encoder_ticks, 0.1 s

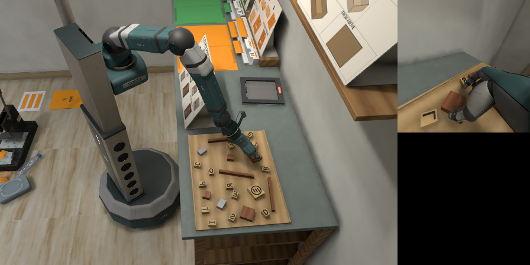R joints 68 65 89 -20 42, 341 -604 57, 47 -8 -88, -17 -98 0, 41, tips 15 8 124, 15 85 125, 6 44 74. Torso joints 786. Base. Camera -343 -1084 1172, 39 50 -77, 79 -61 0
2821,2791,3062,1824,2522,41,15,8,124,15,85,125,6,44,74,786,0,0,2048

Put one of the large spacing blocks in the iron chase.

2818,2807,3051,1816,2527,41,15,8,124,15,85,125,6,44,74,785,0,0,2048
